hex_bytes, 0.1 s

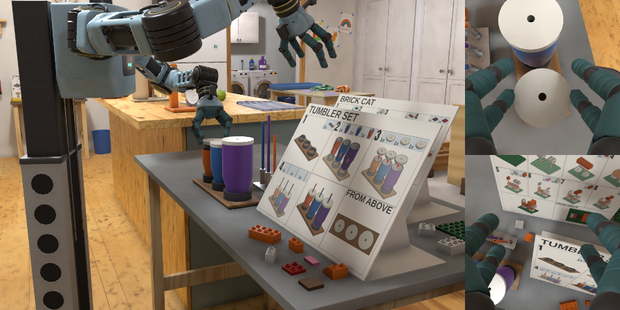R 192 9 1158, 47 80 38, 62 0 -78, 84, tips 19 -50 131, 19 51 131, -19 50 131, -19 -50 131. L -58 236 1358, 13 77 -63, -98 0 -21, 55, tips 18 36 131, 19 -35 131, -19 -37 131, -19 37 131. Base. Camera 386, 0 21 98, 100 1 0

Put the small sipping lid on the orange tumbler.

8008008008008008003DD8008008008008008008008008008008008007EB80781B80080080081780080080080080080080080E7F4800800800800800800
